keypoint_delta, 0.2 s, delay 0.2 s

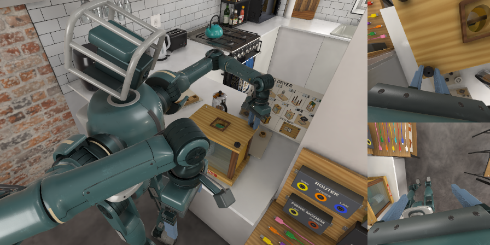R 3 461 248, 0 100 0, -46 0 -89, 110. L 306 644 743, 0 100 -1, -39 1 92, 26. Base. Camera 899, 0 65 76, 100 0 0

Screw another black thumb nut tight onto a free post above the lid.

L500500500503500492496500508 B500500500
